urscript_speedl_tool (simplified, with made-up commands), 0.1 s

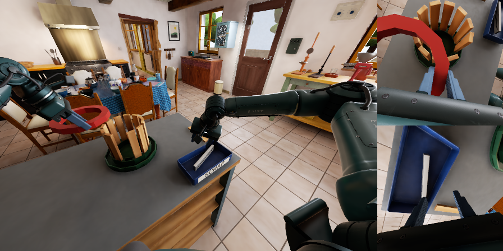R 52 368 420, -15 94 31, -94 -23 23, 56. L -377 254 383, 32 90 29, 68 0 -73, 26. Base. Camera 488, 0 56 83, 100 0 0

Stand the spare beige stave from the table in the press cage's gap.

right: speedl(in_tool([-0.124, -0.010, 0.028, -0.13, -0.08, -0.71]), a=5)
right: rq_move(126)
left: speedl(in_tool([0.000, 0.000, 0.000, 0.00, 0.00, 0.00]), a=5)
left: rq_move(255)
set_base([0.000, 0.000, 0.00])
